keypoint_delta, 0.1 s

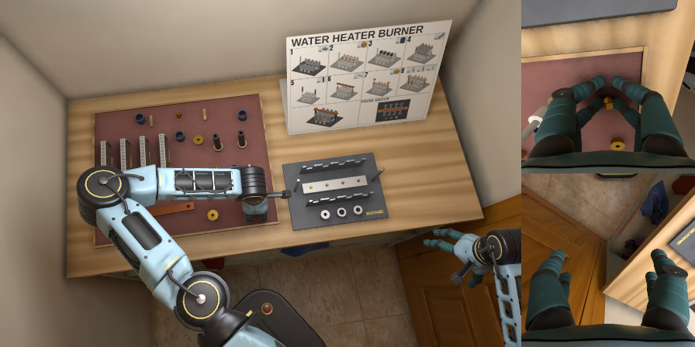R 462 942 88, 0 100 0, -68 0 73, 112, tips 19 -66 131, 19 66 131, -19 66 131, -19 -66 131. L -9 1053 238, 5 100 0, 4 0 -100, 8, tips 19 12 131, 19 -12 131, -19 -14 131, -19 14 131. Base. Camera 1077, 0 95 30, 100 0 0

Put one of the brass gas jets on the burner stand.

R500500500 L494499500511499495511499504t500500500i500499500m500502500r500497500
